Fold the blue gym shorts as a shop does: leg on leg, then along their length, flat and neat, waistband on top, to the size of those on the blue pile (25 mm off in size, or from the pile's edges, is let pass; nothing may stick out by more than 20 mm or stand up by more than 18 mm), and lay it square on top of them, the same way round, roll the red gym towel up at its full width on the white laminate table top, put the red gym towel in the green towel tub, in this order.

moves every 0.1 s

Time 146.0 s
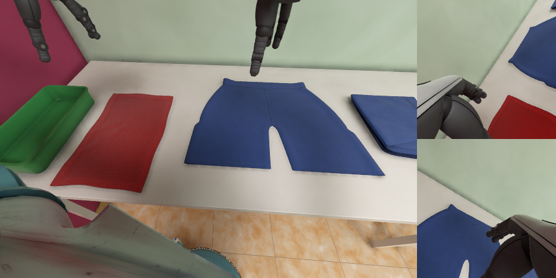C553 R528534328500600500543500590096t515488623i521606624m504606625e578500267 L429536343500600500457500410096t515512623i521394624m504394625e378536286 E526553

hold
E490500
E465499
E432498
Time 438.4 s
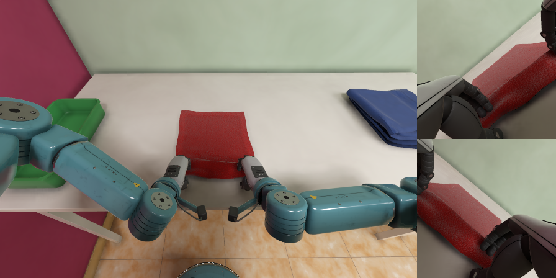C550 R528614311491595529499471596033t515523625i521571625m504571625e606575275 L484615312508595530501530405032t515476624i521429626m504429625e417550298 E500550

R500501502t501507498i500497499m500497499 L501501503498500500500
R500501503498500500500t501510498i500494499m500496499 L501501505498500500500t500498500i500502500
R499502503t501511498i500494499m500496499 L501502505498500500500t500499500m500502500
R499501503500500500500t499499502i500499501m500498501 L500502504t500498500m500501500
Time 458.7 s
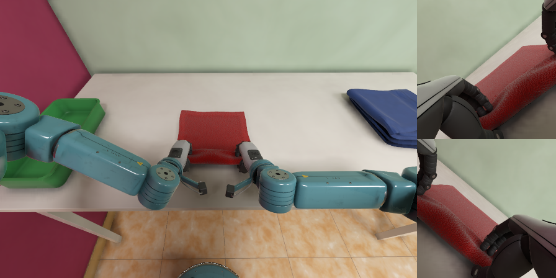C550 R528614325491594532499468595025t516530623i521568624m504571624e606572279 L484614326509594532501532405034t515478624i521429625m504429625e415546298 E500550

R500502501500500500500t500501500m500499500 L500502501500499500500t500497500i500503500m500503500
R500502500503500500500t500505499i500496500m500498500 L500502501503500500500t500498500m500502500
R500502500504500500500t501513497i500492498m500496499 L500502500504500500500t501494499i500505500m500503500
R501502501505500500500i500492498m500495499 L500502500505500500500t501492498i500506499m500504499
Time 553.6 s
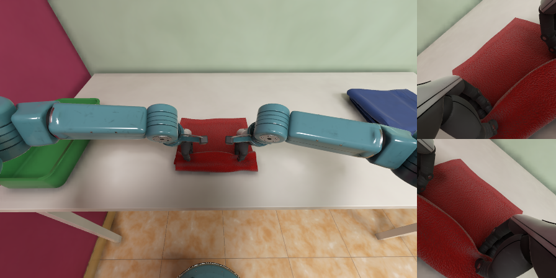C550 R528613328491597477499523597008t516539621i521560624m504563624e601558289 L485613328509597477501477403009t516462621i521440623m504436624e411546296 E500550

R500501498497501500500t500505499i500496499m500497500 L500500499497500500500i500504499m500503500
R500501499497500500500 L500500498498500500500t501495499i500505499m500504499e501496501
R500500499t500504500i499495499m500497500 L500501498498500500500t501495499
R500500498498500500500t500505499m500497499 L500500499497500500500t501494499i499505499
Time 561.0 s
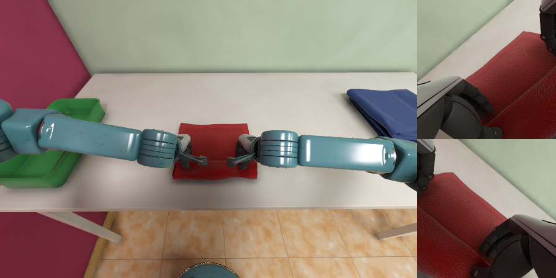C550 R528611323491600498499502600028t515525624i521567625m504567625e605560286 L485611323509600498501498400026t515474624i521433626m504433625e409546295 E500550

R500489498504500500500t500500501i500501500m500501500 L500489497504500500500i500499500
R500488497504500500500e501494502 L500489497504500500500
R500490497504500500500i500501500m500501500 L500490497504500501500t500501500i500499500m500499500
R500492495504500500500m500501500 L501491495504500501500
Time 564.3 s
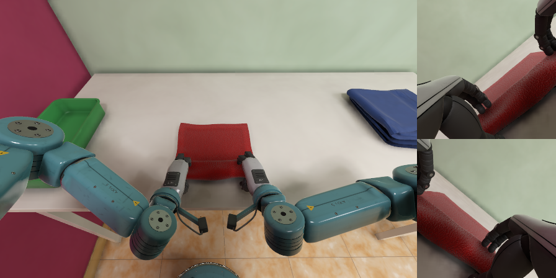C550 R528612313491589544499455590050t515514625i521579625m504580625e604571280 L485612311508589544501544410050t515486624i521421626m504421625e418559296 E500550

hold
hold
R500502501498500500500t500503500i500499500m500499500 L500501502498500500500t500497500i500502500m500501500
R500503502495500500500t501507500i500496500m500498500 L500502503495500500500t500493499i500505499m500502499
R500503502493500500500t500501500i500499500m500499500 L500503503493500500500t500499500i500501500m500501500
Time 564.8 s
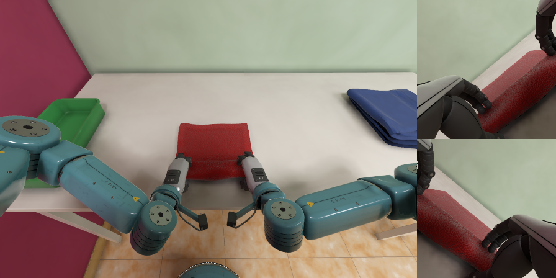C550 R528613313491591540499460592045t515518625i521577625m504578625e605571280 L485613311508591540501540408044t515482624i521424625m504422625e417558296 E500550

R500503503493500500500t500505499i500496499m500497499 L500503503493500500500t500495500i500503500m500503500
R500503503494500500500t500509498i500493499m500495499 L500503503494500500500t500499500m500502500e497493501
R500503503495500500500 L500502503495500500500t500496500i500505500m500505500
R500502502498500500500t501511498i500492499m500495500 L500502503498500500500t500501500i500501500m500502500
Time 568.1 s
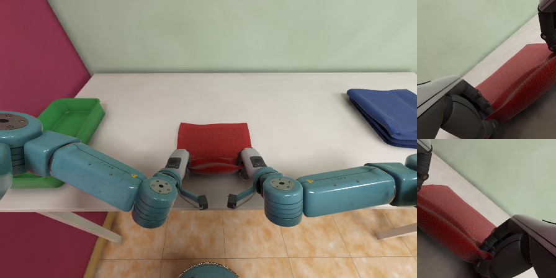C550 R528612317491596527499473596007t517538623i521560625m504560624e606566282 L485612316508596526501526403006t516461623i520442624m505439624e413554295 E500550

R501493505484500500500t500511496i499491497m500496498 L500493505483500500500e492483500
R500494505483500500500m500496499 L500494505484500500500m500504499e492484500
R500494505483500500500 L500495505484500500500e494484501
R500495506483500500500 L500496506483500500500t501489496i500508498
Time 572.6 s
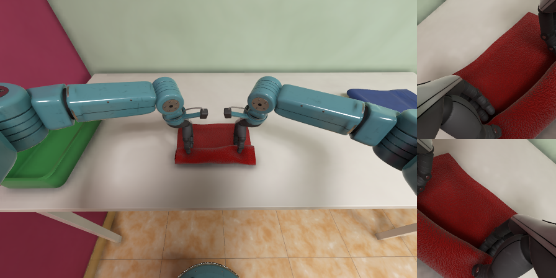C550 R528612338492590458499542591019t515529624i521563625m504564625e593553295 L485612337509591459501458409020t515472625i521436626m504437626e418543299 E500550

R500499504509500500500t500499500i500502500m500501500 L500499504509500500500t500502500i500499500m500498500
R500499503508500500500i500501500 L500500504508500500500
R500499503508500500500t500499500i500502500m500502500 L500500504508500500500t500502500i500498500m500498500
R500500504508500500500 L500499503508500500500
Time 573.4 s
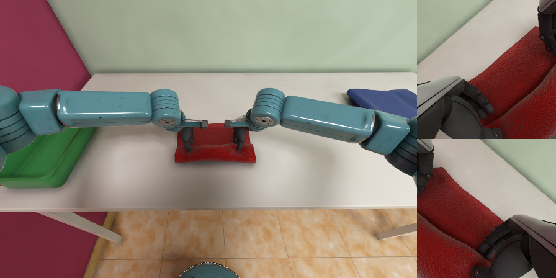C550 R528611341492598481499519598025t515527624i521567625m504567625e598554293 L485611340509598481501481402026t515475624i521433626m504433626e414543298 E500550

R500494498508500500500 L500495498508500500500
R500491498508500500500 L500491498508500500500t500499500e496494499
R500488498508500500500 L500488498508500500500
R500487498508500500500 L500487498508500500500
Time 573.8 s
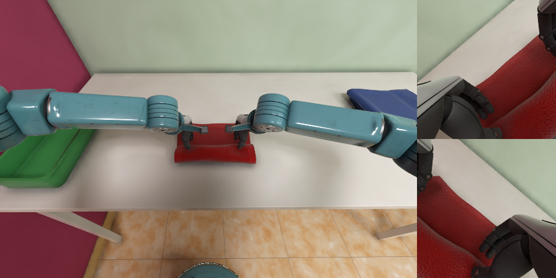C550 R528607340492599493499507600025t515527624i521567625m504567625e600553291 L485607339509599493501493400026t515474624i521433626m504433626e412541297 E500550

R500488497508500500500t501498500i500503500m500502500 L499488497508500500500t500501501i500498500m500498500
R500489494509500500500e506496497 L500489495509500500500
R500491491510500500500t500497500i500503500m500503500 L500491491510500501500t500502501i500497500m500497500
R500492487511500500500t500497500i500502500m500503500 L500492487511500501500t500503500i500497500m500497500
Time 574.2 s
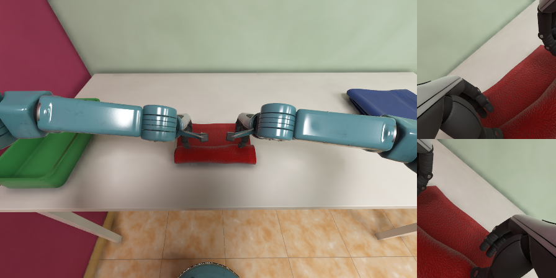C550 R528602338491599507499493600030t515524624i521570625m504569625e603553290 L485602337508599507501507400030t515476625i521431626m504431626e410540296 E500550

R500494485510500500500i500502500 L500494485511500500500
R500496490507500500500 L500496490
R500499496 L500499496502500500500
hold
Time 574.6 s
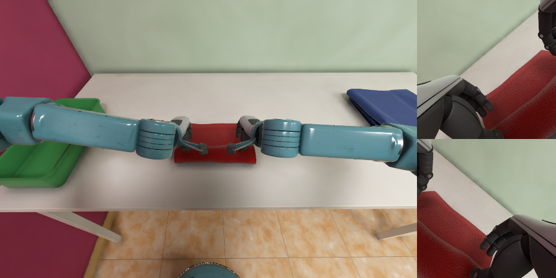C550 R528601335491598516499484599034t515523624i521571625m504571625e605554288 L485601334508598516501516401034t515478625i521429626m504429626e409541296 E500550

L501500500
hold
hold
R499500495501500500500t500498500i500502500m500502500 L500500496501500500500i500499500m500499500
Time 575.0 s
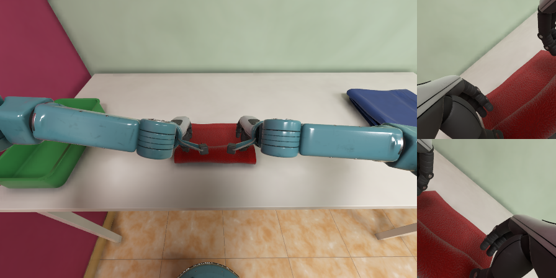C550 R528601335491598516499484599034t515523624i521571625m504571625e605554288 L485601334508598516501516401034t515478625i521429626m504429626e409541296 E500550

R499500490502500500500t500497500i500503500m500503500 L500501491503500500500t500501500m500498500
R500501488503500500500t500497500m500503500 L500502489503500500500t500502500i500498500m500498500e500501500
R500502489503500500500t500497500i500502500m500503500 L500502490503500500500
R500503491503500500500t500497500i500502500m500503500 L500502492503500500500t500504500i500497500m500497500
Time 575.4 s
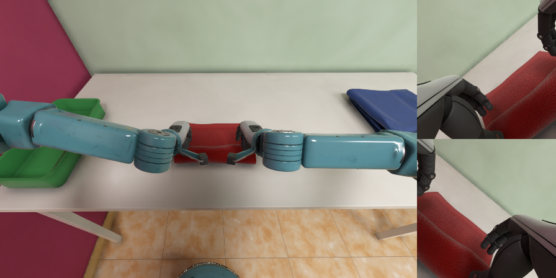C550 R528601331491598519499481598040t515520624i521574625m504574625e605556287 L485601330508598520501520402037t515479625i521427626m504427626e409542296 E500550

R500503491503500500500t500497500i500502500 L500503492503500500500t500502500i500499500m500499500
R500503492503500500500t500497500i500503500m500502500 L500503493503500500500t500504500i500496500m500496500
R500504493503500500500m500502500 L501504493503500500500t501501500i500498500m500499500
R500504495503500500500t500497500i500503500m500503500 L500504495503500500500t501504500i500495500m500496500
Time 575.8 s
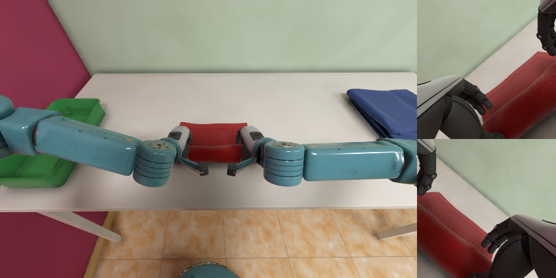C550 R528603327491597524499476597047t515516624i521578625m504578625e606558286 L485603327508597525501525403044t515482625i521424626m504424626e410544296 E500550

R500504496503500500500 L500504497503500500500
R500505497504500500500e500503500 L500505497505500500500t500503500
R500506498506500500500i500501500e499504499 L500505498506500500500
R500506498507500500500 L500506498507500500500t500501500m500499500
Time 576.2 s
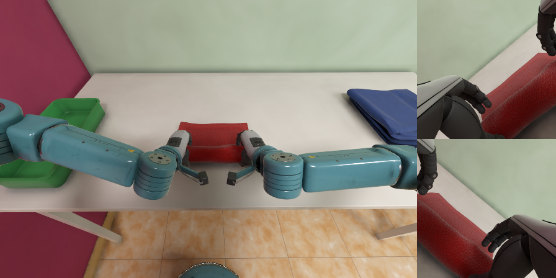C550 R528604326491595531499469595050t515514624i521579625m504580625e606560286 L485604326508594532501532405050t515485625i521420626m504421626e411547296 E500550

R500506497507500500500t501499500i500501500m500501500 L500507498507500500500t500501500
R500508498507500500500 L500508498507500500500
R500509499507500500500t500499500 L500508499507500500500t500501500i500499500m500499500
R500510499507500500500 L500510498507500500500e505508501
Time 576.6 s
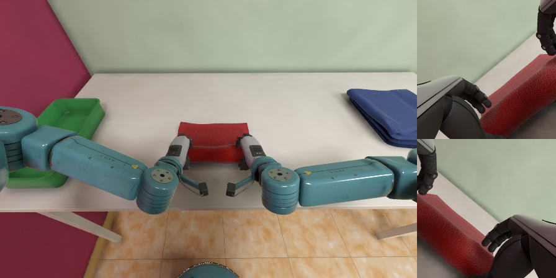C550 R528608326491591541499459591052t515514624i521580625m504580625e605564284 L485608326508591541501541409051t515486625i521420626m504420626e412552295 E500550

R500510498507500500500i500501500 L500510499507500500500t500501500
R500510499507500500500 L500511499507500500500
R500510498506500500500 L500510499506500500500
R500506499504500500500 L500506499504500500500
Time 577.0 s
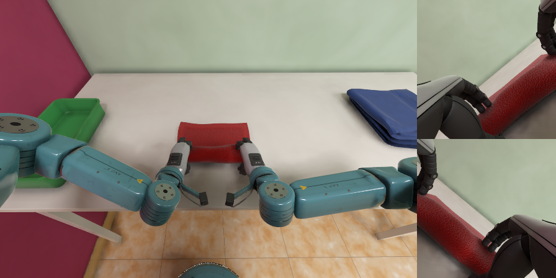C550 R528612325491587549499451587052t515513624i521581625m504580625e605568282 L485612326508586550501550413052t515487625i522420626m504420626e415556295 E500550

hold
hold
hold
R500501501498500500500t500502500i500499500m500499500 L500502501497500500500t500497499i500502499m500502499
R500503502495500501500t500506500i500496500m500498500 L500503502495500500500t500492499i499505499m500503499
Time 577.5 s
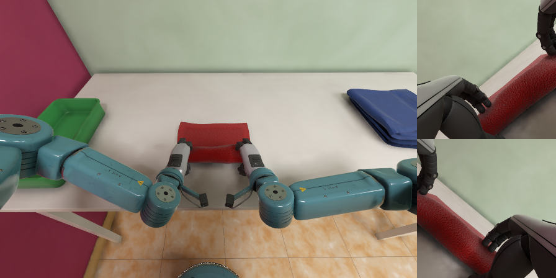C550 R528612325491587549499451587052t515514624i521581625m504580625e604569282 L485612326508587549501549413051t515486624i521420626m504420626e415556295 E500550

R500503503494500501500t500501500i500499500m501500500 L500503503494500500500t501488499i499508499m500505499
R500503503494500500500t500505500i500497500m500498500 L500503503494500500500t501489499i500507499m500505499
R500502503494500500500t501509499i500494499m500496499 L499502503494500500500t501488498i500509499m500506499
R500502503495500500500e499494504 L499502503494500500500t499503501i500501501m500503501
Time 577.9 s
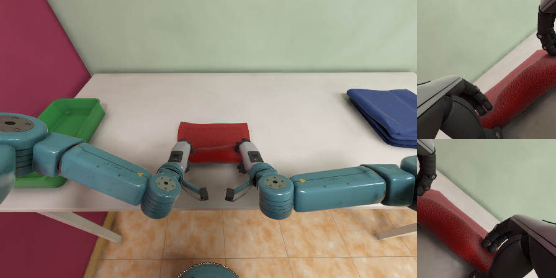C550 R528613326490591541500459591042t515520624i521576625m504578625e605567282 L485613327508591541501541409031t516473623i521428624m504426624e413555295 E500550

R500502503499500500500t501512498i499491499m500494499 L500502502498500500500t499501501i500501501m500500501
R500502502502500500500t500508499m500495500 L500502501502500500500t500495499i500504499m500502500
R500502501504500500500t499497501i500499501m500497501 L500502501504500500500t501486497i500509498m500505499
R500501501505500500500t499496502i500499501m500497501 L500502501505500500500t501487497i500509498e504501501
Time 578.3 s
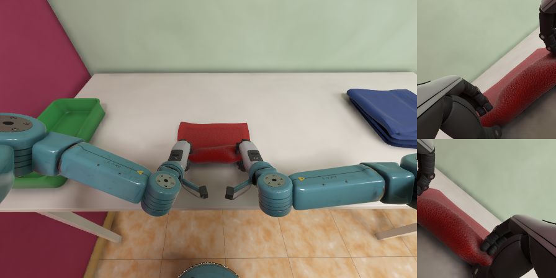C550 R528614327491590542500458591027t516529623i521569625m504572625e605567283 L485614328508590542501542409024t516469623i521432624m504429625e413555295 E500550

R500501501505500500500m500496501 L500502501505500500500t500491498i500507499m500504499e504502501
R500501502505500500500t500504500i500498500m500499500 L500501502505500500500t500493498i500507498m500504499
R500502502505500500500t501512498i500493499m500497499 L500502502505500500500i500507499
R500502502505500500500t501516496i500490498m500495498 L500502502505500500500t500494499i500508499m500504500
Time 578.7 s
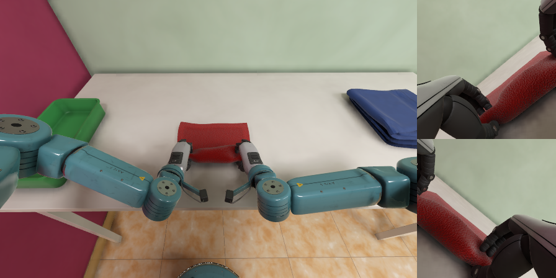C550 R528614328490587549499451587024t516530624i521567625m504570625e604569282 L485614328509587549501549413016t517464622i521434624m504432624e415557295 E500550

R500502502505500500500t501514496m500494498 L500502502505500500500
R500501502505500500500i500494498m500495499 L500502502505500500500t500493499i499508498m500504500
R500501501504500500500t500505499i500495499m500496500 L499503502505500501500t500492498i499509498m500504499
R500501501504500500500t500505499 L499502502504500501500t500492498m500505499
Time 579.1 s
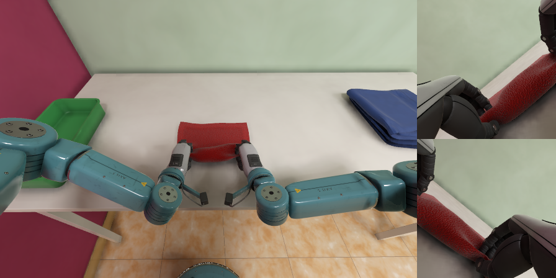C550 R528614329490583555499445584007t516540621i521561624m504564624e604570281 L485614329508583555501555417014t517463622i521434625m504434625e416559295 E500550

Ri500494498m500497499 Lt500492498i500510498
Rt500506498i500493498m500496499 L499502501501500500500i500510497
Lt500491498m500505499
Rt500506498 Lt500491497i499511497
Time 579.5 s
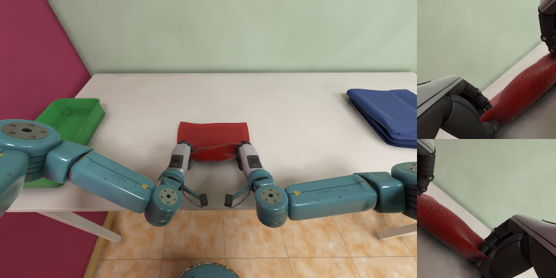C550 R528614329490582556499443582005t517541621i521560624m504562624e603571281 L485614329508582557500557418014t517463623i521435625m504434625e416559295 E500550

Ri499493498
R500501501t500507498 Lt500490497
Rm500497499 Li500511497
Ri500492498 Lm500505498
Rt500507498
hold
Rt500508497i499492497m500497499
R500500501498501500500i499491497 L499500502497500500500
R501498502495501500500 L499499502495500500500
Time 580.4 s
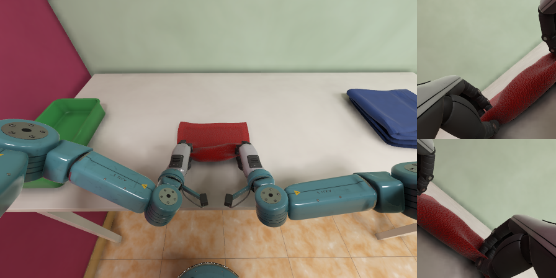C550 R528614329490582556500444583004t516541622i521560625m504561624e603571281 L485614329508583556500556417013t517463623i521435626m504435625e416559295 E500550

R501496503492500499500 L499497503492499500500
R501494503490500499500e502486507 L499495503489499500500e495485503
R501493503487500500500e502483508 L499494503486500500500
R500493504485500500500 L499493504485500500500
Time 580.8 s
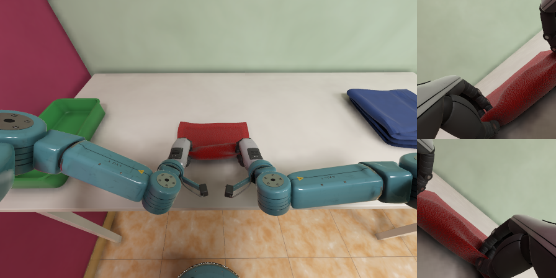C550 R528612330491590543500456590004t516541622i521559625m504560624e604566284 L485613330508590543501543410013t517464623i521436625m504436625e413553296 E500550

R500493505484500500500m500498500 L500493505484500500500t500489496i499511497m501504499
R500493506484500500500t501509497 L500493505484500500500
R500494506484500500500 L500494506484500500500
R500495506484500500500m500498499 L500494506484500500500t500488496m500504499
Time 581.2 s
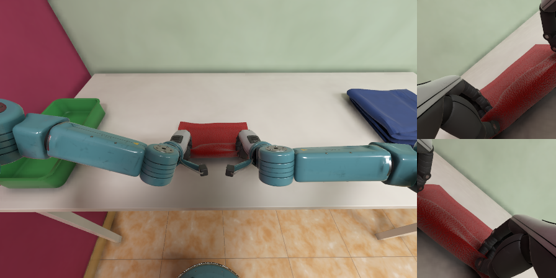C550 R528610331491597521500479598003t516540622i521559625m504559624e605559286 L485610331508598521501521402012t517464623i520437625m505437625e411547296 E500550

R500496506484500500500 L500495507484500500500i500510497e499483502
R500496507484500500500t501510496i500492497 L500496507484500500500e501484502
R500497507484500500500 L500497508484500500500i500510497e502488502
R500497508484500500500 L500498508484500499500m500504499e503491502
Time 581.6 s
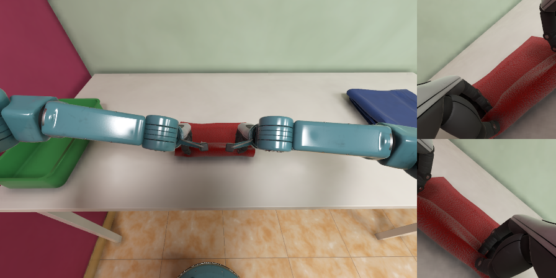C550 R528609333492600498500502600003t516540623i521558624m504558623e603554290 L485609334508600497501497400012t517464623i521438625m504438625e411541297 E500550

R500498509484500500500 L500498508484500499500
R500498509484500500500 L500498509484500500500t500487496i500510497
R500500509484500500500 L500499510485500500500
R500500510484500500500 L500500511485500500500
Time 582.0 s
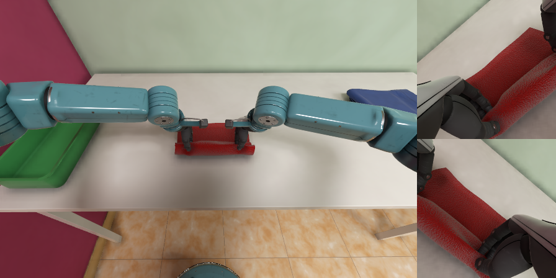C550 R528608336492596475500525597003t516540623i521558624m504558623e599551293 L485608337509596475501474403012t517465624i521438625m504438625e414539298 E500550

R500501512485500500500e484493510 L500501511484500500500i500510497m500504499
R500501513485500500500 L500501512485500500500
R500501513485500500500 L500502513485500500500
R500502513486500500500 L500503513485500500500t500486495i499510497
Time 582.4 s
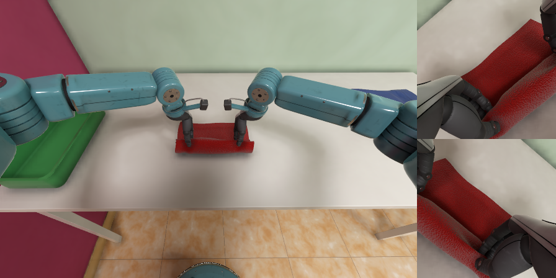C550 R528608341492588453500547588003t516540623i521557624m504558623e591549297 L485608341509588453501453412011t517465624i521439625m504439625e421540301 E500550

R500503513487500500500 L499503512487500500500
R500504512488500500500 L499504512488500500500
R500505511489500500500 L500506511489500500500
R501507510490500499500 L500507510490500500500
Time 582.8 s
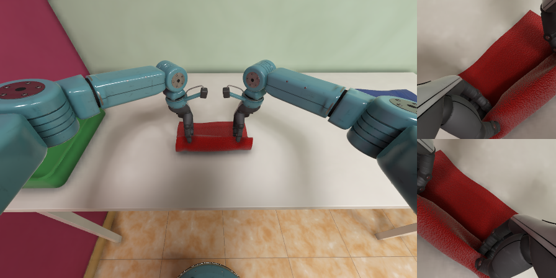C550 R528609345491578438499562578003t516540623i521557624m504558623e580550301 L485609345509578437501437422011t517465624i521439625m504439625e432544303 E500550

R501507509494501499500 L500505509494500500500
R500506507498501500500 L499505507
R500505505500500500500 L499504505
R500504503 L500504503t500486495
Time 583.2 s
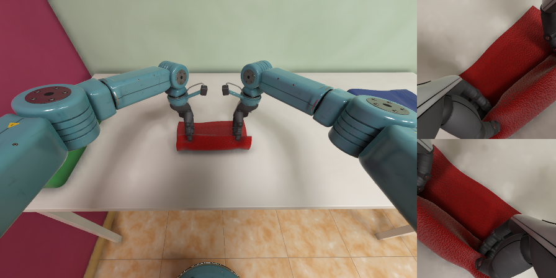C550 R528611348491574433500567574003t516540623i521557624m504558623e573551302 L485611348509574433500433426011t517465624i521439625m504439625e439546303 E500550

L500502502
hold
hold
R500499500 L500499500m500504498
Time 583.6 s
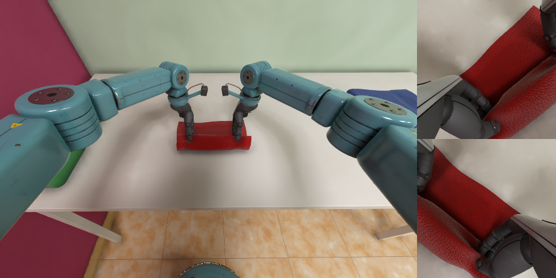C550 R528611348492574434500567575003t516540623i521557624m504558623e573551302 L485612348509574433501433426011t517464624i521439625m504439625e440546303 E500550

R500497500 L500497499
R500494499 L500495497
R500492497 L500494495
R500491495499500500500 L500493494499500500500
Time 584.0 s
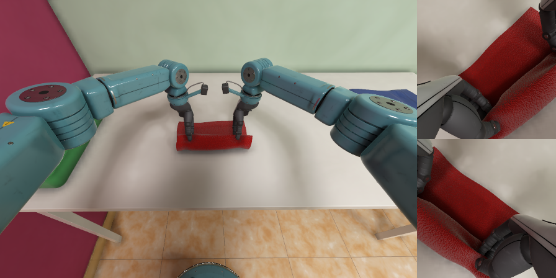C550 R528609347492574434500567575003t516540623i521557624m504558623e574550302 L485610347509574434501433426010t517464624i521439625m504439624e438545303 E500550

R500491494 L500493493
R500492493499500500500 L500494492498500500500
R500493492498500501500 L500495491
R500494492 L500495491498500500500
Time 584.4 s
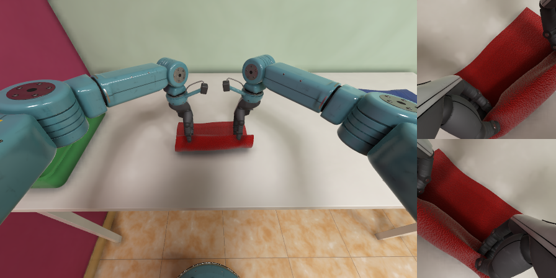C550 R528605344491573432500568573003t516540623i521557624m504558623e577549302 L485607343509573432501432427010t517464624i521439625m504440624e434544303 E500550

R500496492498500500500 L500496492498500500500e493495499
R500497493 L500498493e495495500
R500498495499500500500 L500499495499500500500
hold
